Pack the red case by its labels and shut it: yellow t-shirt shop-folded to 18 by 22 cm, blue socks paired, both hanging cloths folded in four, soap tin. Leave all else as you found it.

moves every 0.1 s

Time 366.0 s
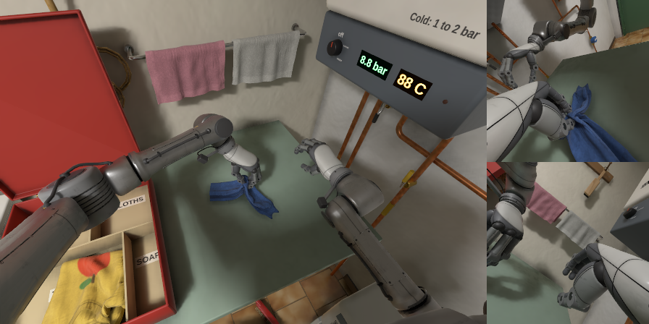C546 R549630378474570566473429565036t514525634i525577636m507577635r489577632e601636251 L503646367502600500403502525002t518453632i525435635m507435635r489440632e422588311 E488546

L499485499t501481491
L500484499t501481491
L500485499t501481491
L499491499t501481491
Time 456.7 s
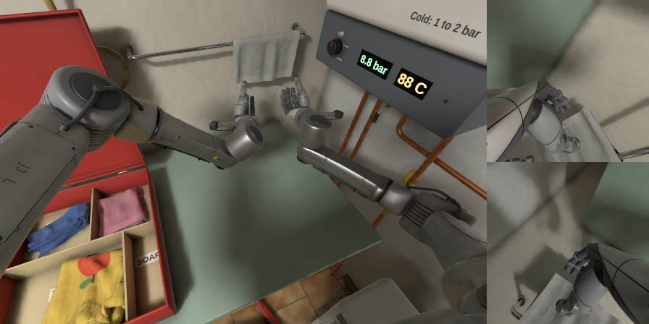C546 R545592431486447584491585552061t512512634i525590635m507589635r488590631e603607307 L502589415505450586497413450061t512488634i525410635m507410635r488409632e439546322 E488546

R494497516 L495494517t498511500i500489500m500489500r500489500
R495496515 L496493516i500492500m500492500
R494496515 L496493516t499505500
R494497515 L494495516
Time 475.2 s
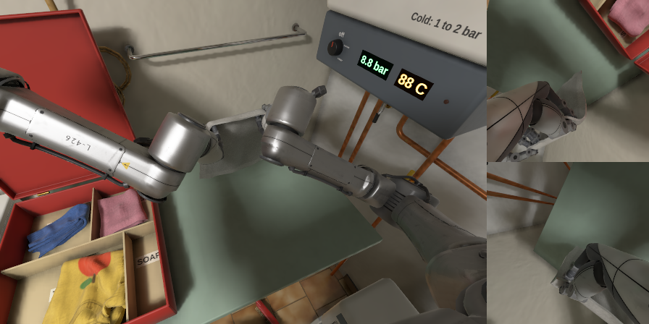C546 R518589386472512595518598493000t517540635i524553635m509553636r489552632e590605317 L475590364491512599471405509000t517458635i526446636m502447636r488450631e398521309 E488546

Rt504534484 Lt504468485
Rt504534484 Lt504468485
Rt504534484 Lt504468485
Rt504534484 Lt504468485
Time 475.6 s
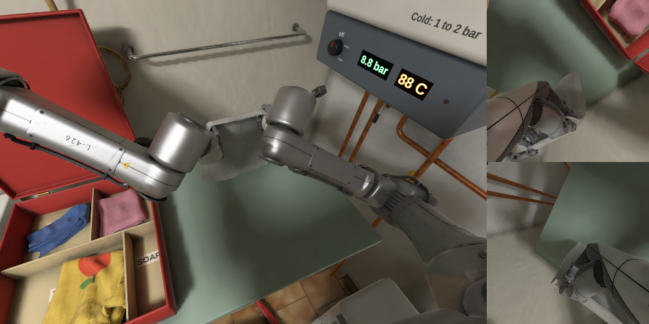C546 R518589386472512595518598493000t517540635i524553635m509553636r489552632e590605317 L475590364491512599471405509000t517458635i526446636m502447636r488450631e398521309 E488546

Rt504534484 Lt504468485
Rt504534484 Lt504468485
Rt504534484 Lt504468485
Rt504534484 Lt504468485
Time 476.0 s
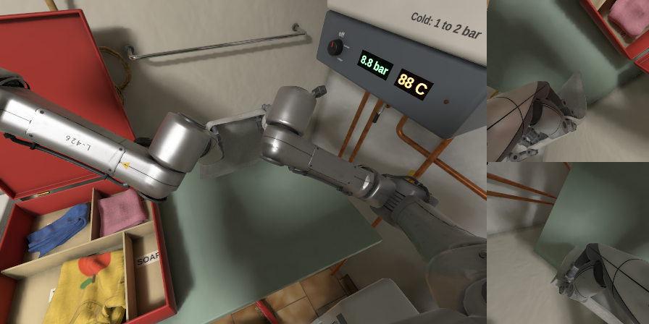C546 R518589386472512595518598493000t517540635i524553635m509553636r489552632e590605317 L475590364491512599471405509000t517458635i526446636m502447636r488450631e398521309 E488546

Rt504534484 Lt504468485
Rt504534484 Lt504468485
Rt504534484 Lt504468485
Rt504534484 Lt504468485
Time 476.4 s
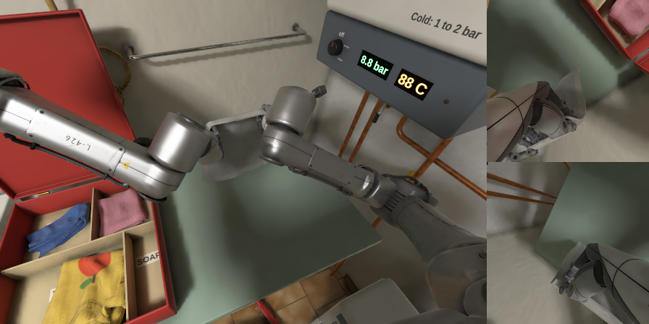C546 R518589386472512595518598493000t517540635i524553635m509553636r489552632e590605317 L475590364491512599471405509000t517458635i526446636m502447636r488450631e398521309 E488546

Rt504534484 Lt504468485
Rt504534484 Lt504468485
Rt504534484 Lt504468485
Rt504534484 Lt504468485
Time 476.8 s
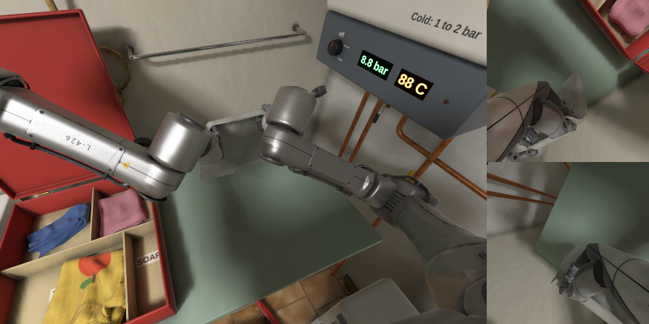C546 R518589386472512595518598493000t517540635i524553635m509553636r489552632e590605317 L475590364491512599471405509000t517458635i526446636m502447636r488450631e398521309 E488546

Rt504534484 Lt504468485
Rt504534484 Lt504468485
Rt504534484 Lt504468485
Rt504534484 Lt504468485
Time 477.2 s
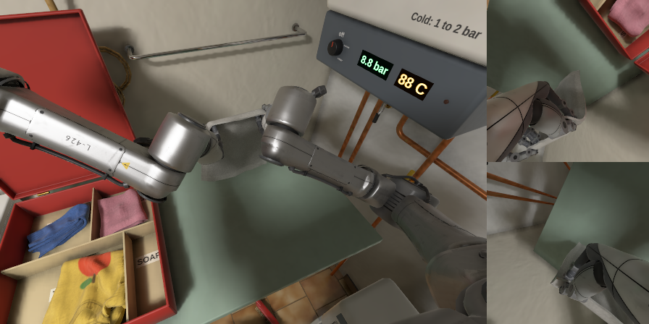C546 R518589386472512595518598493000t517540635i524553635m509553636r489552632e590605317 L475590364491512599471405509000t517458635i526446636m502447636r488450631e398521309 E488546

Rt504534484 Lt504468485
Rt504534484 Lt504468485
Rt504534484 Lt504468485
Rt504534484 Lt504468485
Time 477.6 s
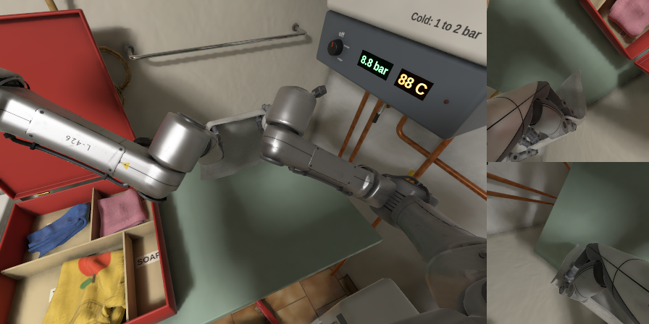C546 R518589386472512595518598493000t517540635i524553635m509553636r489552632e590605317 L475590364491512599471405509000t517458635i526446636m502447636r488450631e398521309 E488546

Rt504534484 Lt504468485
Rt504534484 Lt504468485
Rt504534484 Lt504468485
Rt504534484 Lt504468485
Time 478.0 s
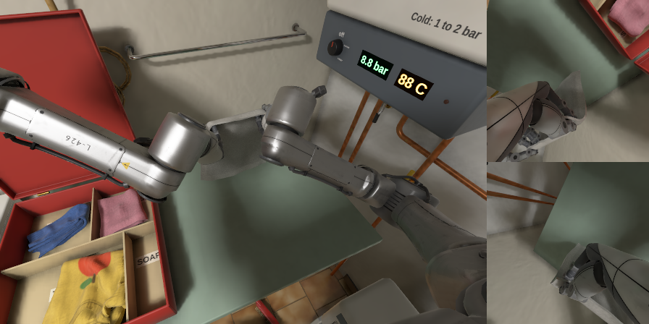C546 R518589386472512595518598493000t517540635i524553635m509553636r489552632e590605317 L475590364491512599471405509000t517458635i526446636m502447636r488450631e398521309 E488546

Rt504534484 Lt504468485
Rt504534484 Lt504468485
Rt504534484 Lt504468485
Rt504534484 Lt504468485
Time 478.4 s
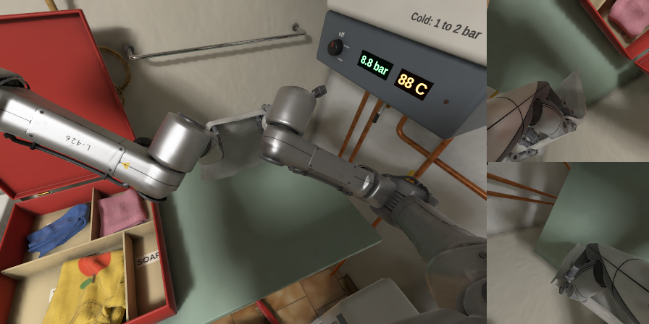C546 R518589386472512595518598493000t517540635i524553635m509553636r489552632e590605317 L475590364491512599471405509000t517458635i526446636m502447636r488450631e398521309 E488546

Rt504534484 Lt504468485
Rt504534484 Lt504468485
Rt504534484 Lt504468485
R500499498t504534484 Lt504468485
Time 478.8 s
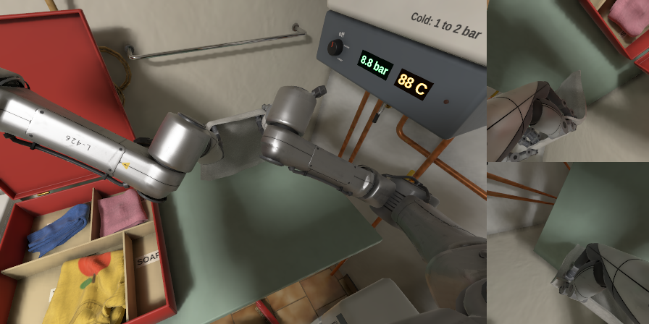C546 R518589386472512595518598493000t517540635i524553635m509553636r489552632e590605317 L475590364491512599471405509000t517458635i526446636m502447636r488450631e398521309 E488546

R503505496498501499500t504534484 L502506497498500498500t504468485
R508512493495501498500t504534484 L506513496496501497500t504468485
R509516493494502497500t504534484e502506494 L507518497494502497500t504468485
R508518495494502497500t504534484e499506495 L506519498493502497500t504468485
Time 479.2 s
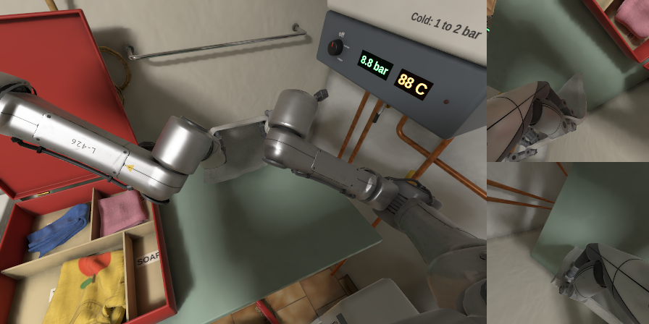C546 R520594384474518595520597487000t517540635i524553635m509553636r489552632e591606315 L477595364493517598469406514000t517458635i526446636m502447636r488450631e399524310 E488546

R504519499493502496500t504534484 L503519500492502496500t504468485
R501518502491502495500t504534484 L499518503492501495500t504468485
R496515507491501496500t504534484 L495515509492501495500t504468485
R493513512492500496500t504534484e491490512 L492513513492501496500t504468485
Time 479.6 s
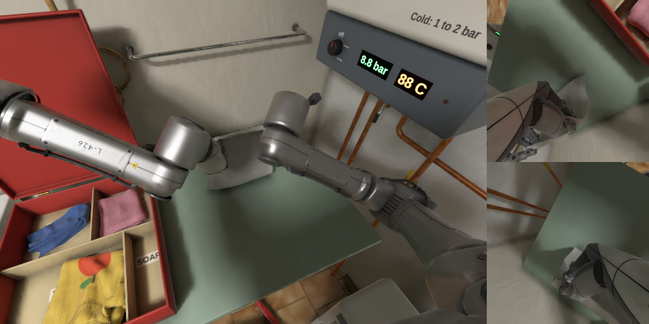C546 R521603386477531592525594475000t517540635i524553635m509553636r489552632e589607316 L478603366496529596463411526000t517458635i526446636m502447636r488450631e397528309 E488546

R492511515493500496500t504534484e494483516 L491511515492500496500t504468485
R492510516493500497500t504534484e493483516 L491511515493500496500t504468485
R492510516493500497500t504534484e492483515 L491510515493500496500t504468485e499498499
R492510515493500497500t504534484e492480516 L491510516493500496500t504468485
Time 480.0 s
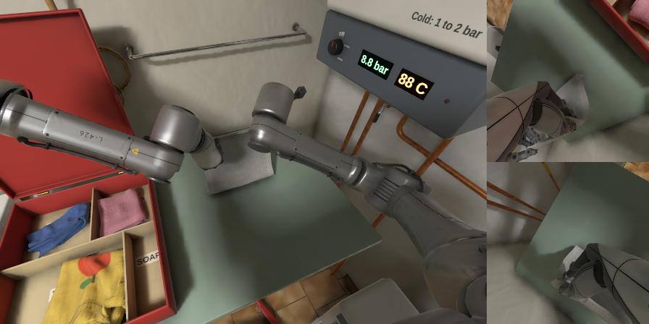C546 R518608392479542588530589465000t517540635i524553635m509553636r489552632e587600322 L475609373498539592459416535000t517458635i526446636m502447636r488450631e395528308 E488546

R492510516493500497500t504534484e490482515 L491510516494500497500t504468485
R492510516493500497500t504534484 L491511515494500497500t504468485
R492511516494500497500t504534484 L491511515493500497500t504468485
R492511515494500497500t504534484 L491511515494500497500t504468485
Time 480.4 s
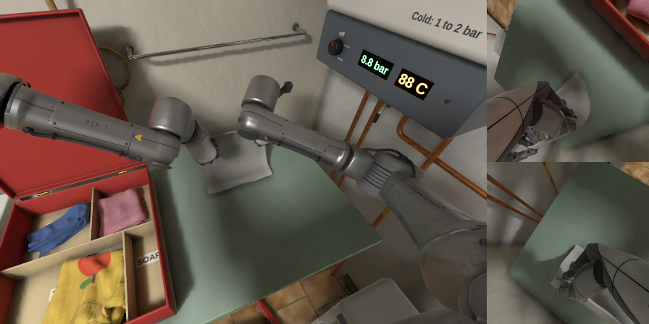C546 R514614400481551584534583457000t517540635i524553635m509553636r489552632e582594327 L471614380500548588455422543000t517458635i526446636m502447636r488450631e396527309 E488546

R492511515494500497500t504534484 L492512515494500497500t504468485
R492511515494500497500t504534484 L491512515494500497500t504468485
R492511515495500497500t504534484 L491511515494500497500t504468485
R492512515495500497500t504534484 L491512515495500497500t504468485
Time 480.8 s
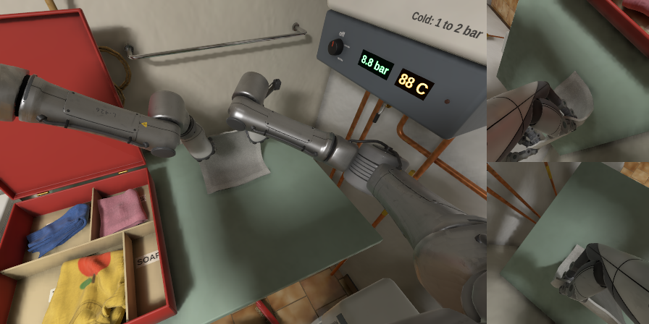C546 R511620407484559579537578449000t517540635i524553635m509553636r489552632e574591331 L468620387503556583452428550000t517458635i526446636m502447636r488450631e400526310 E488546

R492512515495500498500t504534484 L492512515495499498500t504468485
R492511515495500498500t504534484 L492512514495499498500t504468485
R493511514495500498500t504534484 L492511514496500498500t504468485
R493510513496500498500t504534484 L493511513496500498500t504468485
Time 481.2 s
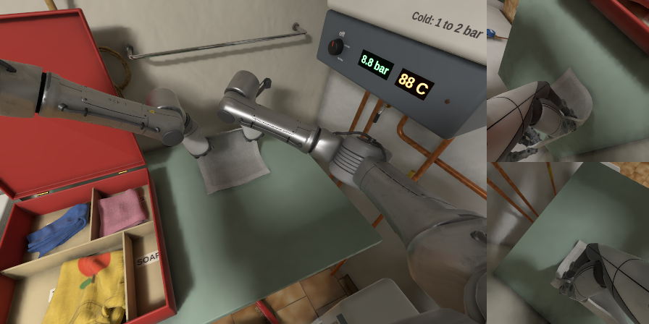C546 R508626413486566574540572443000t517540635i524553635m509553636r489552632e565588334 L465626394505561579449433555000t517458635i526446636m502447636r488450631e404529312 E488546

R494509510497500498500t504534484 L494509510497500499500t504468485
R496506508t504534484 L495506507498500499500t504468485
R498503503499500499500t504534484 L497503502t504468485e503510503
R500500500t504534484 L499500499499499500500t504468485e504504502
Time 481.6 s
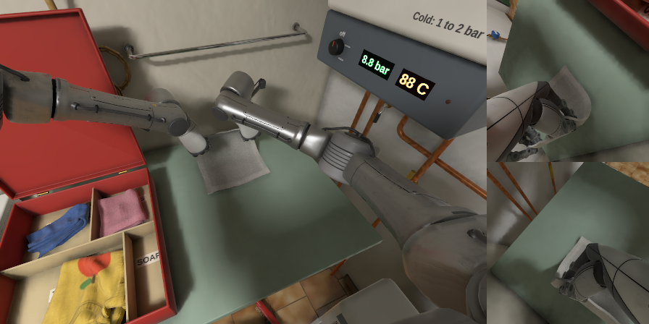C546 R506629417487569571541569441000t517540635i524553635m509553636r489552632e559586335 L463630397506564576448437558000t517458635i526446636m502447636r488450631e405535313 E488546

Rt504534484 Lt504468485
Rt504534484 Lt504468485
Rt504534484 L500499499t504468485
Rt504534484 Lt504468485
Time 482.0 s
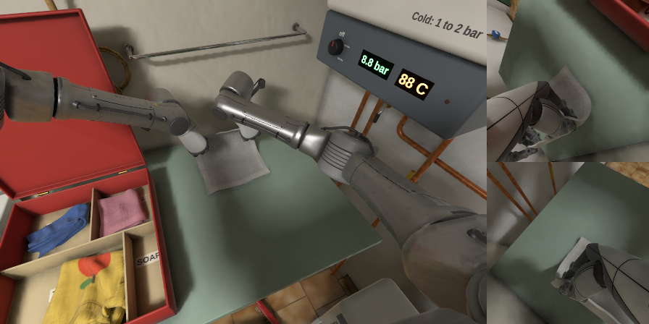C546 R506629417487569571542569441000t517540635i524553635m509553636r489552632e559586335 L463630397506565576448437558000t517458635i526446636m502447636r488450631e405534314 E488546

Rt504534484 Lt504468485
Rt504534484 Lt504468485
Rt504534484 Lt504468485
R502499495t504534484 L501500495t504468485
R505501489501501501500t504534484 L505501489501501500500t504468485
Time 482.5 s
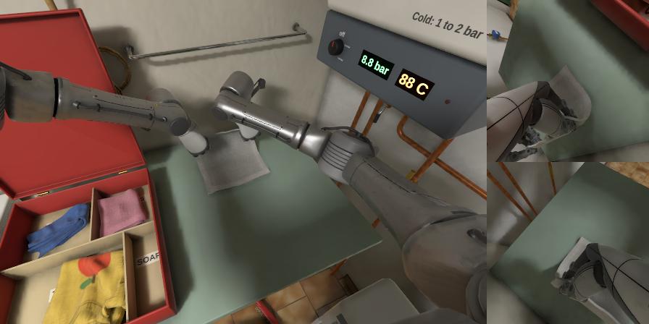C546 R506629417487569571542569441000t517540635i524553635m509553636r489552632e560586335 L463630397505565576448437558000t517458635i526446636m502447636r488450631e405534314 E488546

R508503485t504534484 L507503484t504468485
R510504483501501500500t504534484 L509504483501501500500t504468485
R509505484t504534484 L508506484t504468485
R508507484500501500500t504534484 L507507484500501500500t504468485e504500502
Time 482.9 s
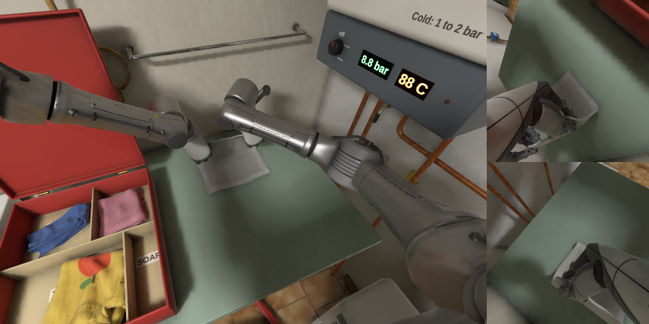C546 R509631411488568573540570441000t517540635i524553635m509553636r489552632e566591333 L466632391506564577449436558000t517458635i526446636m502447636r488450631e405532314 E488546

R506508485499501500500t504534484 L506508485499501500500t504468485
R506509486498501499500t504534484e503510494 L505509486498501499500t504468485
R506510486498501499500t504534484 L505511486498501499500t504468485
R506511486498501499500t504534484 L505511487498501499500t504468485
